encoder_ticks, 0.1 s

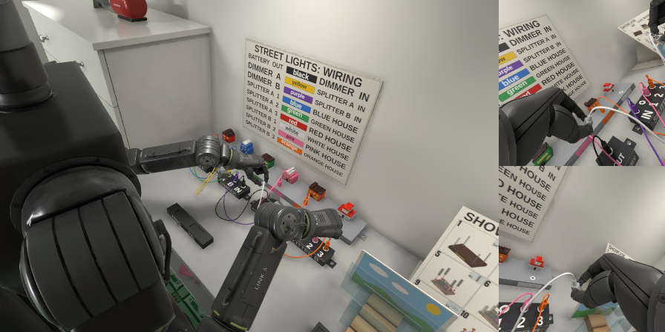R joints 2 12 -18 122 -22 -68 48, 519 -180 172, 44 3 -90, 84 -37 40, 1, tips 14 30 104, 14 50 105, 6 38 52, -8 36 47, -18 35 43. L joints 10 26 -31 113 11 -46 31, 518 76 139, 34 -29 -90, -89 22 -40, 2, tips 14 -28 104, 14 -48 106, 6 -38 53, -9 -36 47, -18 -35 43. Torso joints 774. Base. Camera 93 -408 701, 48 63 -62, 82 -57 5
2068,2187,1842,3435,1798,1277,2593,1,14,30,104,14,50,105,6,38,52,-8,36,47,-18,35,43,2157,2343,1693,3339,2169,1519,2402,2,14,-28,104,14,-48,106,6,-38,53,-9,-36,47,-18,-35,43,774,0,0,2048

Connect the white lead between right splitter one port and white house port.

2070,2185,1839,3434,1795,1275,2593,0,16,39,101,15,41,102,6,38,53,-8,35,48,-18,35,42,2157,2346,1694,3338,2173,1522,2401,0,14,-38,101,15,-38,102,5,-38,52,-9,-36,46,-18,-35,43,774,-1,-11,2015
